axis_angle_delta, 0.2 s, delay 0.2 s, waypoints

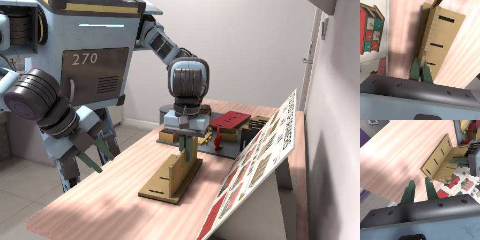R 529 -251 126, 5 57 -82, 8 81 58, 26. L 570 -18 75, -1 3 -100, -91 -41 -1, 5. Base. Camera 1037 -539 426, -65 68 -33, 72 70 3

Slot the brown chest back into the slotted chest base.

right position: 0.0 0.0 -0.1; rotation: -0.76 -0.28 0.59 0.8
left position: 0.0 0.0 1.0; rotation: -0.90 -0.42 0.04 0.5; gripper: 0.0
base: 0.0 0.0 0.0
